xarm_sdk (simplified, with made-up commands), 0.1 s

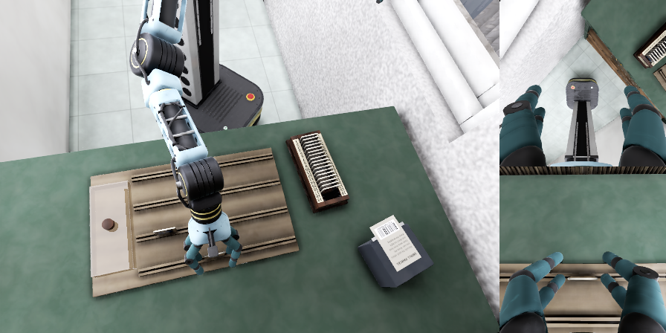R 512 -726 82, 41 -40 -82, -70 -71 0, 55, tips 19 -35 131, 19 36 131, -19 35 131, -19 -35 131. L 494 -4 336, 0 0 -100, 0 -100 0, 112, tips 19 66 131, 19 -66 131, -19 -66 131, -19 66 131. Base. Camera 556 -771 759, -14 38 -92, 84 54 10
right.set_servo_cartesian([511.7, -725.7, 82.5, -179.8, -34.8, -44.5])
right.set_gripper_position(416)
right.move_thumb(18.6, -35.4, 131.2)
right.move_index(18.6, 35.5, 131.1)
right.move_middle(-18.6, 35.3, 130.9)
right.move_ring(-18.6, -35.1, 130.6)
left.set_servo_cartesian([493.8, -4.2, 335.5, -179.9, 0.1, 0.0])
left.set_gripper_position(850)
left.move_thumb(18.6, 66.1, 131.0)
left.move_index(18.6, -66.1, 131.0)
left.move_middle(-18.6, -66.1, 131.0)
left.move_ring(-18.6, 66.1, 131.0)
base.move(0.0, 0.0, 0.0)

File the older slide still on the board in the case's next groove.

right.set_servo_cartesian([512.2, -726.4, 71.2, -179.7, -35.2, -45.0])
right.set_gripper_position(412)
right.move_thumb(18.6, -35.5, 131.2)
right.move_index(18.6, 35.2, 131.0)
right.move_middle(-18.6, 34.9, 130.9)
right.move_ring(-18.6, -34.7, 130.6)
left.set_servo_cartesian([493.8, -4.3, 335.5, -179.9, 0.1, 0.0])
base.move(0.1, 0.2, 0.0)
